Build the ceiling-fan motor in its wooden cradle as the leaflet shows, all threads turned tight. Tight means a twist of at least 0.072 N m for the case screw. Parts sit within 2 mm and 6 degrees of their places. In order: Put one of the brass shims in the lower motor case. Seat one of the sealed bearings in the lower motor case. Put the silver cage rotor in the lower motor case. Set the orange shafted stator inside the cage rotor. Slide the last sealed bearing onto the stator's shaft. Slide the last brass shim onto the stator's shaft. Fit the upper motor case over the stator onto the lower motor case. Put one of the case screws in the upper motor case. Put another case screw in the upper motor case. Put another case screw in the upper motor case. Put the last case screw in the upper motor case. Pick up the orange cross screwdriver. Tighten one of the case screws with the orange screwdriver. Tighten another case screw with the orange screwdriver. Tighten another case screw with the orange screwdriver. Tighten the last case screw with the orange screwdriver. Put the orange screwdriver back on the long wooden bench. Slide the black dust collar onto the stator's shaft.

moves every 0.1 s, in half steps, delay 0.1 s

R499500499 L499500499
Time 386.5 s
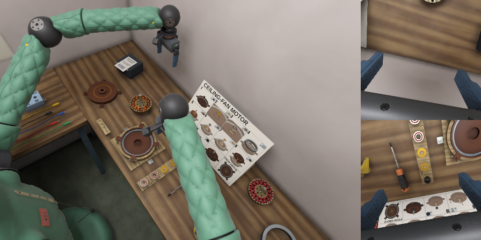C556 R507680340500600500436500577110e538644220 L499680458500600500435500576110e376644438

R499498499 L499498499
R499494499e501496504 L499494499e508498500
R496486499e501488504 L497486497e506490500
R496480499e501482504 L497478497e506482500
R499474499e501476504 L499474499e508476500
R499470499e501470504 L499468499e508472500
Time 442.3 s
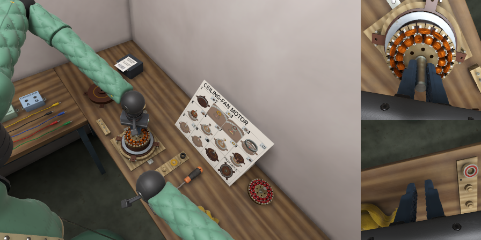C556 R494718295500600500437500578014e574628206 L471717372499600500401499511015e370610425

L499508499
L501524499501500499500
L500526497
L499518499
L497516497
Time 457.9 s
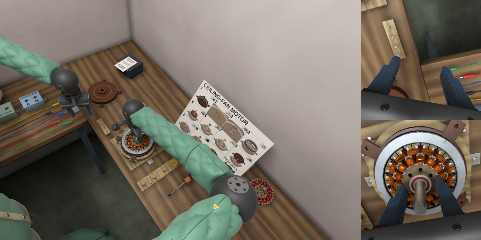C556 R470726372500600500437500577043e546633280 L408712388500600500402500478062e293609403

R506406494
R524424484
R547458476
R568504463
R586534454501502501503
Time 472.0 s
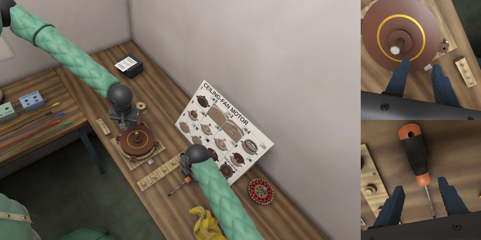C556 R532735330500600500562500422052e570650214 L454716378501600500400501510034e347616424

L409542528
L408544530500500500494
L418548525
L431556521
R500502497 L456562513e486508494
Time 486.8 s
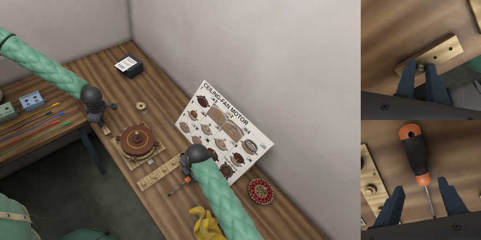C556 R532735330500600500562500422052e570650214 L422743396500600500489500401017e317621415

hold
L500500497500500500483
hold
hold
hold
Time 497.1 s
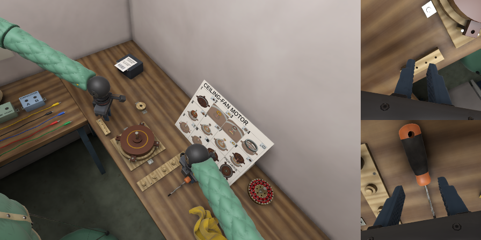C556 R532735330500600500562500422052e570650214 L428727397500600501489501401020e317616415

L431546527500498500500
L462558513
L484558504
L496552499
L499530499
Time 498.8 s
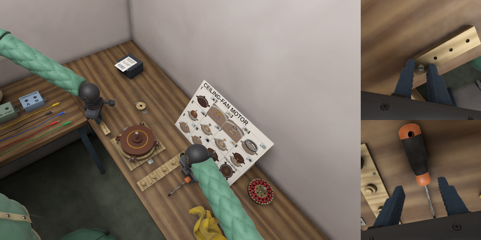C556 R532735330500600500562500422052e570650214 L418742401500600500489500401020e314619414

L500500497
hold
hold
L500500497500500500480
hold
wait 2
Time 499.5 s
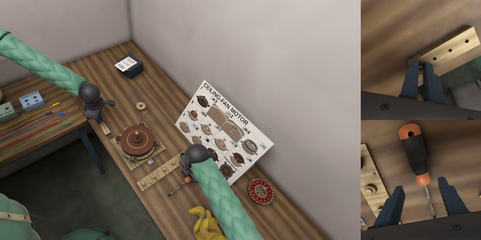C556 R532735330500600500562500422052e570650214 L418743401500600500489500401008e314619414

L499496499
L499478499
L501456496
L516440482
L533436468
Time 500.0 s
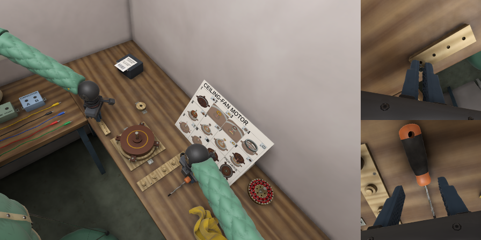C556 R532735330500600500562500422052e570650214 L419736401500600500489500401008e311617413

L554452449e545502520
L571470435e571508531
L578480428e586520533
L572484428499498499500e589522527
L568492432499498499500
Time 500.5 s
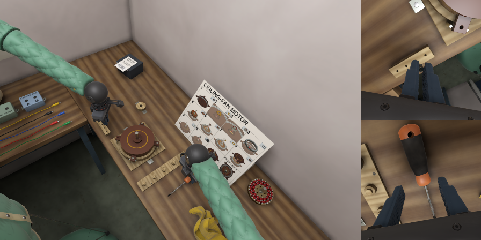C556 R533735330500600500562500422052e570650214 L436726385499600500489500401008e328620419

L561500439
L541520459
L518536482
L503528494
hold
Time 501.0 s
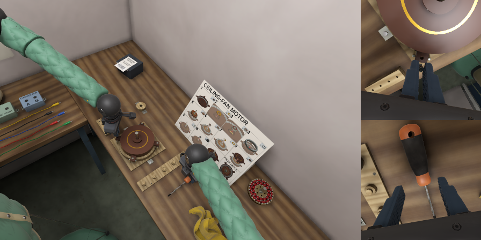C556 R532735330500600500562500422052e570650214 L447730375500600500490500401008e341626422

hold
hold
R503514494500496500500 L501506496
R504528493500494500500 L503512494501500501500
R503540494500494500500 L503514494
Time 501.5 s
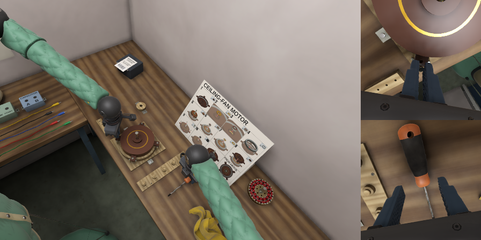C556 R533739329500600500565500424052e570651214 L447732374499600500490500401008e342626422

R503542497 L501510496
R501542496 L500510497
R500532497 L499510499
R500520497 L499510499
L500510497
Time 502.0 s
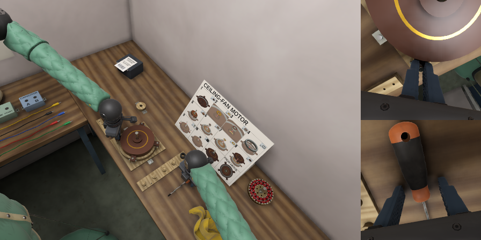C556 R533747329500600500565500424052e568656214 L447735374499600500490500401008e343628422

L500508497
hold
hold
R499500499500500500460 L500500497500500500510
R499500499500500500460 L500500497500500500509
R500500497500500500460
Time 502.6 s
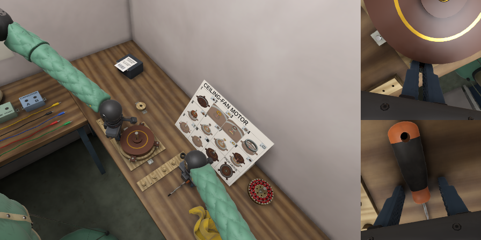C556 R533747329500600500565500424052e568656214 L447736374499600500490500401017e344628422

hold
hold
hold
R499500499500500500461
hold
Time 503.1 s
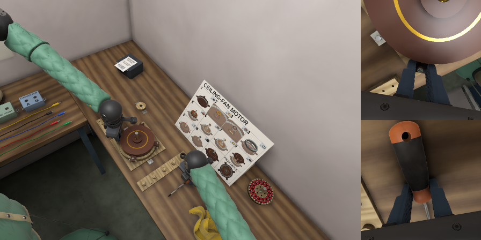C556 R533747329500600500565500424027e568656214 L447736374499600500490500401017e344628422

R500488497 L500490497e503492503
R500466497 L500468497e497484503
R500436497 L504442499494492497505e484472501
R500410497 L516418499484480493500
R499396499501498501500 L528404500476466487512
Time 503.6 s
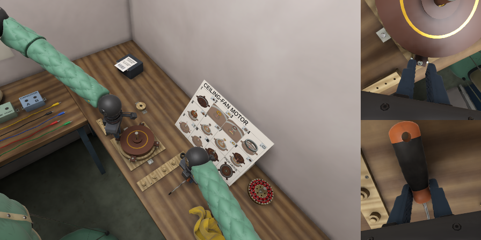C556 R533734329500600500565500424026e571650213 L449724374502600495497495400022e340623422

R496396501501494501500e517448500 L537402503468454484500
R483406514506480506500e514452509 L544402504463448483508
R463422534513458510500 L548400506460444480500
R443444548520436514500 L548402506460446480507
R426452562527418518500 L548398509460444480500
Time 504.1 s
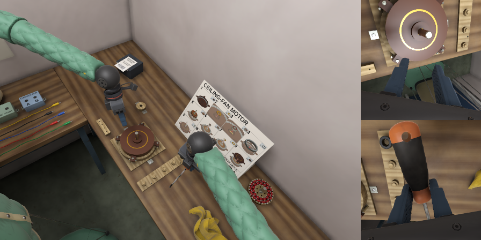C556 R526712336492599508585511448026e574640215 L461697376527591469538460417044e326616419

R416456569534408520500 L548398509462444482508e467478490
R418458568540410517500 L547402510462446482500
R419456569544412513500 L542412509468454482503
R418458571549412510500 L531432506475464486500
R415456571555414507500 L520458503483478491500
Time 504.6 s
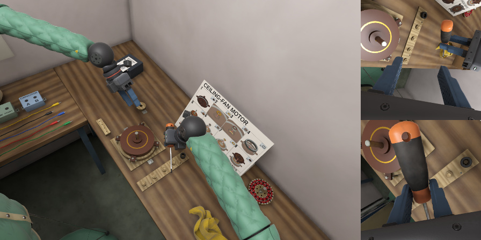C556 R503699356464590525590525536026e570644226 L472672379557573462559431458055e318612416

R421456568559420503500 L508484500493490496500
R429460559555430502500
R443468545544446502500
R466480525527468501500 L499500496
R486492508513486501500
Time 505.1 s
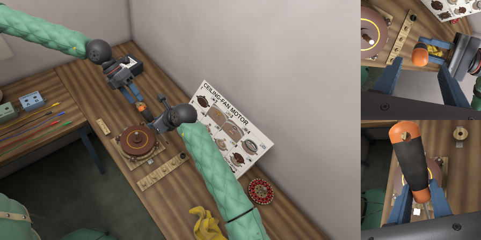C556 R487690371445576535554500584026e564653235 L473670380560570462560429463055e317612416

hold
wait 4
R499500496 L499500496
hold
hold
hold
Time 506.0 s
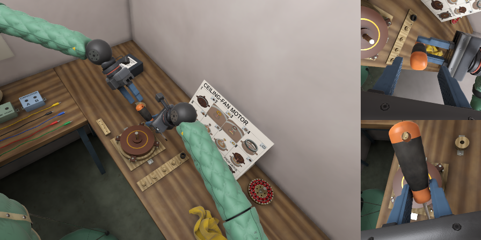C556 R486690371445575535552499585026e564653235 L473670380560571462560429463055e317612416

L510518487503500500500
L523536477503498500494
L534546472503498500500
L538546473503498500489
L535542476e551516517
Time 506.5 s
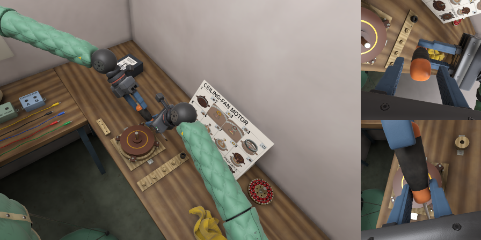C556 R486690371445575535552499585026e564653235 L480679375560571464560430462044e325615419

L530536479500500500500e548512514
L516518487
hold
R499500496
L500498497500500500460
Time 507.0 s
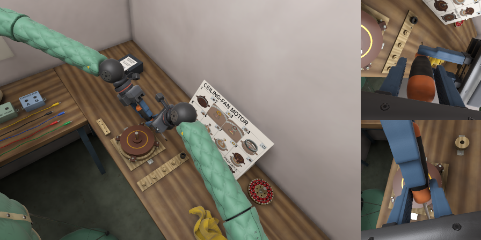C556 R486690371445575535552499585026e564653235 L483684373560571464560430462044e331617420

L501500496500500500460
L501500496500500500460
L499500496500500500490
L499500496500500500490
L499500496501500501490
hold
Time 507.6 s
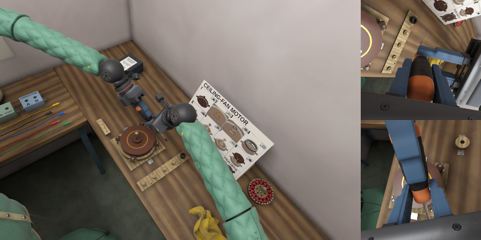C556 R486690371445575535552499585026e564653235 L484684373560571464561430462029e331617421

hold
hold
hold
R500500497500500500520
hold
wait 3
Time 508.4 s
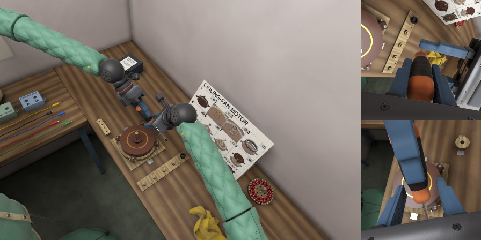C556 R486690371444575535552499585046e564653235 L483684372560572464561430462029e331617421

hold
R507490493
R517476486
R534460475
R554450463
R569456453e527468445 L504504496506502506500
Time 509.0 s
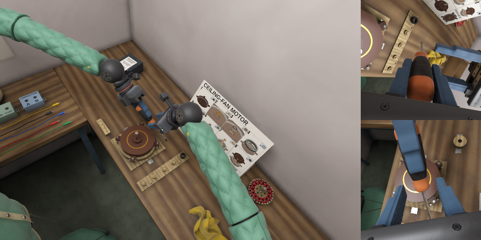C556 R496681365445575535552498585046e568649229 L484684373559572464561431462029e331617421

R581478445 L513512493514504517500
R585496444 L524522490524508535500
R585502446500500500500 L534530489535512552500
R574502452 L538532490542514559500
R559502461 L535530490544516561500e688510510
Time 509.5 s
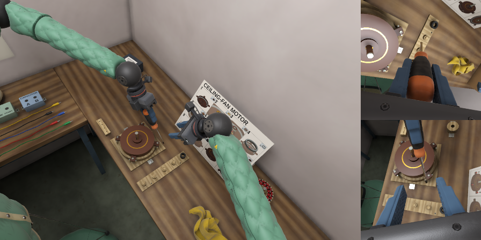C556 R515680352445575535552498585046e572646210 L490690371527594481575467443029e360616426

R537500472 L531528492538514552500e663536496
R514498486 L518530493524508533500e602538492
L506528494513504516500e554518494
L499514499e524508496
Le507504499
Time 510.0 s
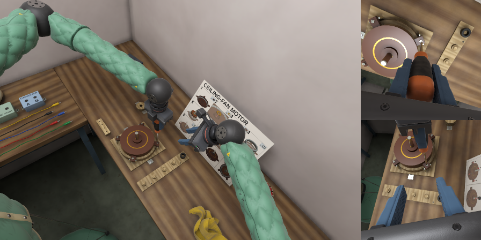C556 R520680349445575535552498585046e573645206 L495697370500600500575500434029e384621425

L499500499500500500500
hold
hold
R499500499
R497500500
L497500500
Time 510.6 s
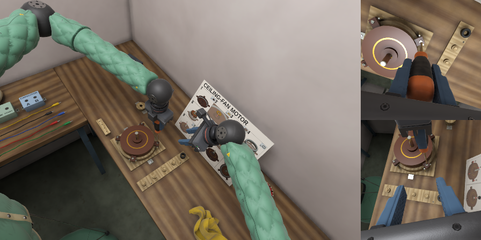C556 R521680349445575535552499585046e573645206 L495697370500600500575500434029e384621425

hold
R499500499
hold
L499500496
L499508496
L497516497500502500500
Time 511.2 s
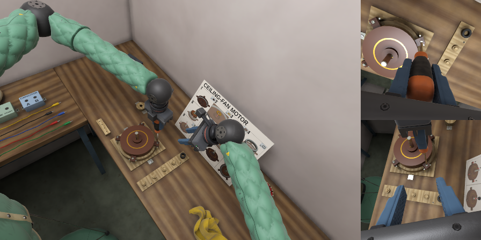C556 R520680349445575535552499585046e573645206 L495697370500600500575500434029e384622425

L497514497500538500500
L500508497500582500500
L500508497500606500500e511490500
L500508497500610500500e510484501
L500508497500610500500e511488500
